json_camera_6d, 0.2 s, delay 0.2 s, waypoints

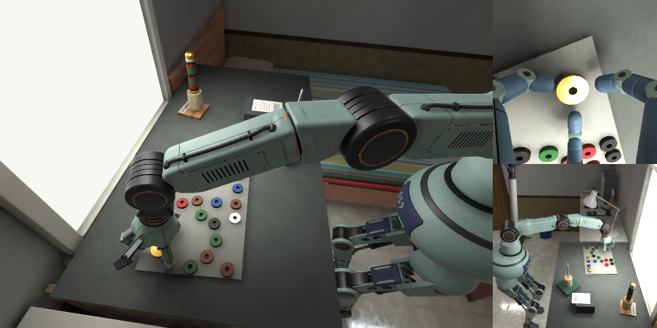R -209 197 548, -23 67 70, -58 -68 45, 51, tips 0 -34 135, 29 17 135, -29 17 134. Base. Camera 573, 5 -67 -74
{"arm": {"position": [-0.209, 0.197, 0.548], "rotation": [-0.780, 0.302, -0.547, -0.581, -0.676, 0.454], "gripper": 0.051, "thumb": [0.000, -0.034, 0.135], "index": [0.029, 0.017, 0.135], "middle": [-0.029, 0.017, 0.134]}, "base": [0.000, 0.000, 0.000]}

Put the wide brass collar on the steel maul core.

{"arm": {"position": [-0.210, 0.208, 0.560], "rotation": [-0.780, 0.301, -0.548, -0.580, -0.676, 0.454], "gripper": 0.051, "thumb": [0.000, -0.034, 0.136], "index": [0.029, 0.017, 0.135], "middle": [-0.029, 0.017, 0.135]}, "base": [0.000, -0.001, 0.000]}
